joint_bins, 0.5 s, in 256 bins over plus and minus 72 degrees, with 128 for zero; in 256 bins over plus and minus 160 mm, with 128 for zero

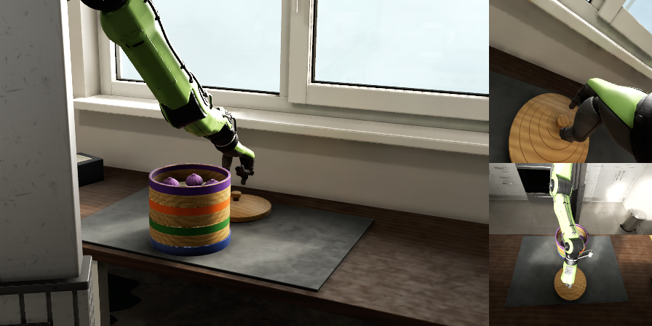R joints 23 27 48 -43 48, 550 -489 95, 5 2 -100, 62 -78 2, 28, tips 15 17 124, 15 77 126, 6 43 74, -10 40 66. Torso joints 912. Camera -1237 -226 668, 95 -15 -28, -16 -99 1

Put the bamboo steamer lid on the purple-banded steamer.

135 126 107 142 124 75 128 128 128 128 128 128 128 128 128 128 128 128 128
